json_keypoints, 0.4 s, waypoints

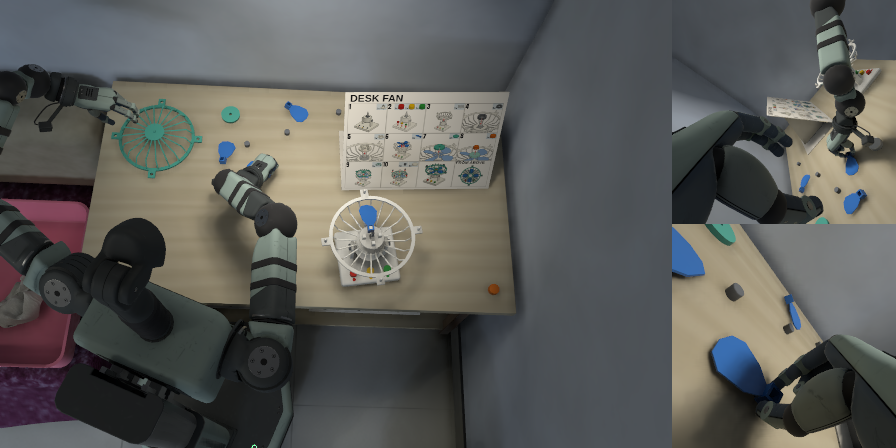R 598 43 18, 22 -14 -97, 98 -1 22, 7, tips 13 24 104, 13 50 106, 5 37 62, -9 34 55. L 463 333 313, 14 -37 -92, -33 86 -39, 52, tips 12 -7 104, 20 -72 105, 5 -72 105, -8 -34 55. Base. Camera -70 -347 1580, 36 9 -93, 37 -93 5
{"right": {"points": [572.2, 59.8, 134.1, 585.1, 42.6, 15.3, 611.0, 42.5, 21.1], "thumb": [12.8, 24.2, 104.5], "index": [13.1, 50.0, 105.7], "middle": [5.5, 36.8, 62.0], "ring": [-8.6, 34.0, 55.5]}, "left": {"points": [445.2, 376.8, 422.9, 450.6, 363.9, 298.3, 474.5, 301.9, 326.8], "thumb": [12.2, -7.0, 104.0], "index": [19.7, -71.7, 105.2], "middle": [5.2, -71.8, 104.9], "ring": [-8.4, -34.0, 55.0]}, "base": [0.0, 0.0, 0.000]}

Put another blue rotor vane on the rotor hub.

{"right": {"points": [571.6, 60.3, 141.5, 587.7, 43.1, 23.4, 607.2, 43.0, 27.8], "thumb": [13.8, 35.8, 101.1], "index": [15.0, 40.2, 102.0], "middle": [5.5, 36.9, 57.3], "ring": [-8.6, 34.0, 52.1]}, "left": {"points": [445.2, 376.8, 422.9, 450.6, 363.9, 298.3, 474.5, 301.9, 326.7], "thumb": [12.3, -7.2, 104.0], "index": [19.6, -71.0, 105.2], "middle": [5.2, -71.4, 104.9], "ring": [-8.4, -34.1, 54.5]}, "base": [0.1, -0.1, 0.000]}
